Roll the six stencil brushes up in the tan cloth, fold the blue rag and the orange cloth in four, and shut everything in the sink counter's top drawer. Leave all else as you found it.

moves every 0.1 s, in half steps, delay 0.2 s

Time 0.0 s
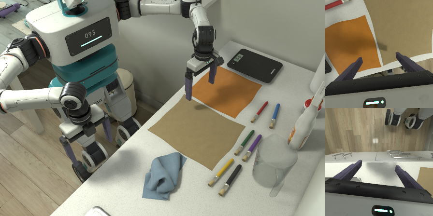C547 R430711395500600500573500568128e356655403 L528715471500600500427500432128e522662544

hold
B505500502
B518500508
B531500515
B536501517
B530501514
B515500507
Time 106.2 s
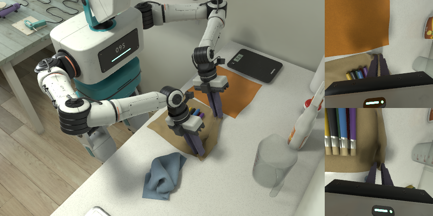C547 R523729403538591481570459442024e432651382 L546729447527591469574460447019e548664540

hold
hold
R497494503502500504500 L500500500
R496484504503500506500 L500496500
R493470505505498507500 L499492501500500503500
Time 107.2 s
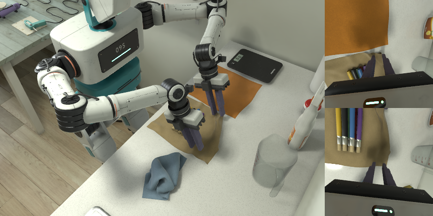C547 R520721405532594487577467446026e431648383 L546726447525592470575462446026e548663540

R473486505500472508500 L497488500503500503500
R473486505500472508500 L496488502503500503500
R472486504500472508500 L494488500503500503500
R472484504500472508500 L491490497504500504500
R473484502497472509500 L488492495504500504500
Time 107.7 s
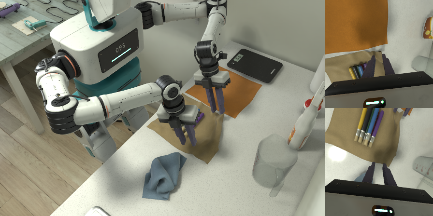C547 R512717406527596495591473467029e426647380 L545723448523593473576465445026e548661539

R475486504497472509504 L487494493507500504500
R473484505499472510500e490490499 L487494493507502504500
R472484504500474508505e490490499 L484494491507502504500
R472486504500474508500e489494498 L483494492509500505500
R470488503499472510500 L481494491509500505500
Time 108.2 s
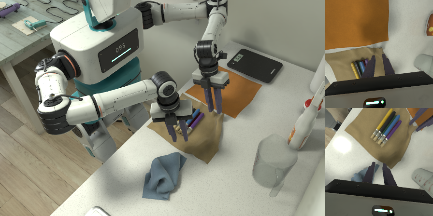C547 R505712407520598500598480493029e422646379 L542721446519596478577471443026e548659534

R470494503499472507500 L481494491509500505500
R468500505499472507500 L483494489509500505500
R462506506497472506500 L481496491507500504500
R462510506497472506500 L481496491507500504500
R462512506497472506500 L483496489509500505500
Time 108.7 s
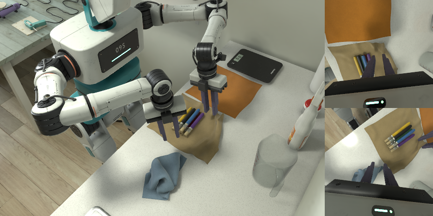C547 R496710408512599503597487520034e419645378 L536719443514598486578480440026e546657526

R461512507497472506500 L483498489507500507500
R461514507496472504500 L483502489506500505500
R461514507496472504500 L481504491506502505500
R461512504499472504500 L483504489506500505500
R462512506499472504500 L481506488503500506500
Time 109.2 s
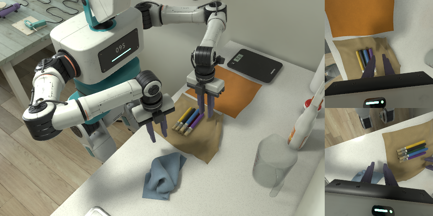C547 R485714410508600502588492546034e413647376 L531719441509599493579489439026e544656518

R462514506497472506500 L481506488503500506500
R462512506497472506503e484502496 L483506489505500507500
R462512506497472506500e481498496 L483506489506500505500
R462512506496472504500 L483506489504500504500
R469510504497478503500 L487506491503500506500
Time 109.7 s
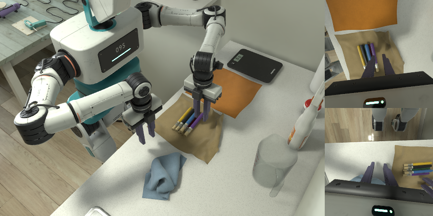C547 R474717412503600502572497569034e407649374 L526720437503600498579496439026e542657512

R477506504500484503500 L491504492
R489504500500492503500 L496502496501500501500
hold
hold
hold
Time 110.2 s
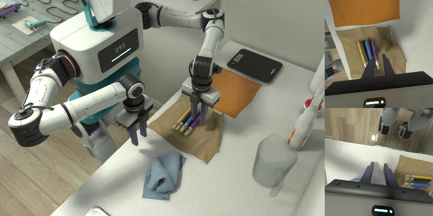C547 R468719412500600500561500579037e404650373 L524721435500600500579500439026e541658508

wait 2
L500502500
L500506500
L499512501
L499512501
L500512500
L500512500
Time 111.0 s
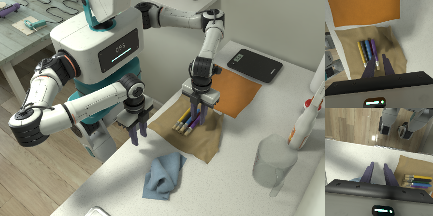C547 R468719412500600500561500579037e404650373 L523722436500600500579500439026e541659508

L500510500
L500510500
L500510500
L500510500e500498500
L500510500
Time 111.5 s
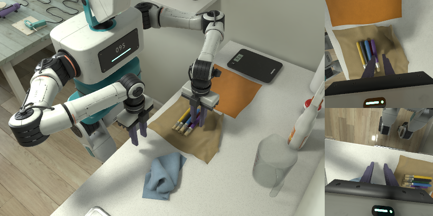C547 R468719412500600500561500579037e404650373 L523726436500600500579500439026e541660508

L500508500
L500508500
hold
L500502500
L500500500
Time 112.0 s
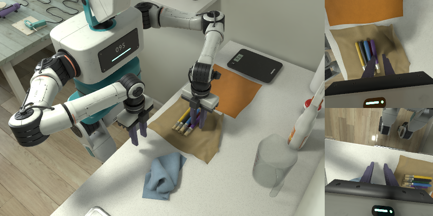C547 R468719412500600500561500579037e404650373 L523728436500600500579500439026e541661508

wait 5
L501500499
L504500498
L507500495
L508500494
L508502494
L508502494
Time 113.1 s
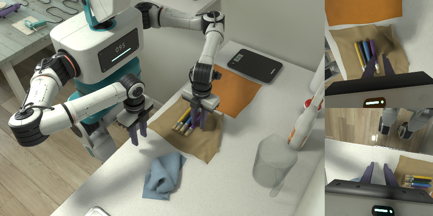C547 R468719412500600500561500579037e404650373 L524728435500600500579500439027e541661508

L508502494
L508504494
L508504494
L508502494
L507498495
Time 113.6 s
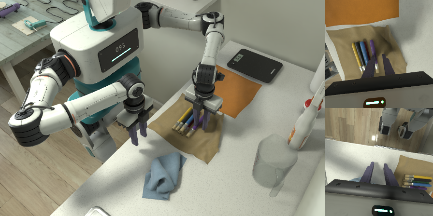C547 R468719412500600500561500579037e404650373 L526728434500600500579500439027e541661507

L504494496
L503492497
L501492499
hold
hold
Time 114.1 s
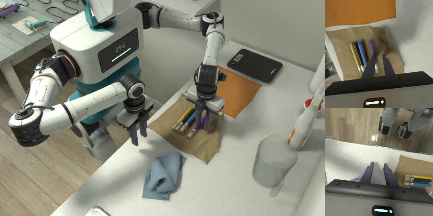C547 R468719412500600500561500579037e404650373 L528727432500600500579500439026e540661506

hold
L497500503
L493498505
L489498509497498500500
L485500510
L488502510
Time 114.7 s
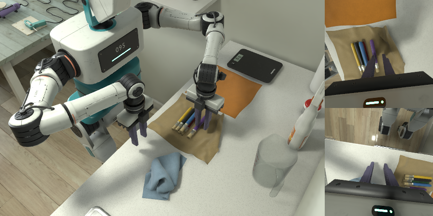C547 R468719412500600500561500579037e404650373 L527726433500600500579500439026e540660507

L490506507
L493510504
L497512503
L499514501
L500514500
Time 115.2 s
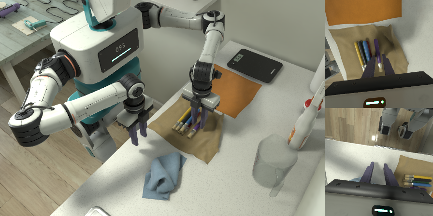C547 R468719412500600500561500579037e404650373 L524727435500600499580499439026e541661509

L500512500
L500508500
L500504500
hold
hold
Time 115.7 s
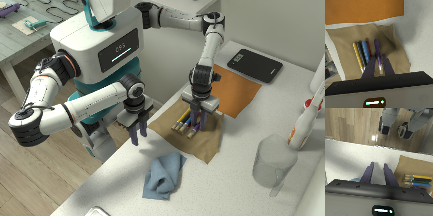C547 R468719412500600500561500579037e404650373 L524731435500600499580499439026e542662509

L500500500500500500474
hold
hold
hold
hold
hold
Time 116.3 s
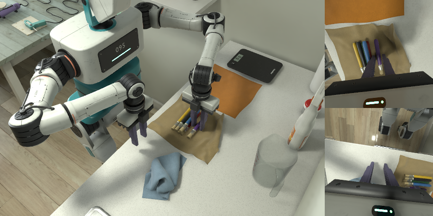C547 R468719412500600500561500579037e404650373 L524731435500600499580499439025e542663509

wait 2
L500492500
L500482500
L499472501
L497468503
L492470506
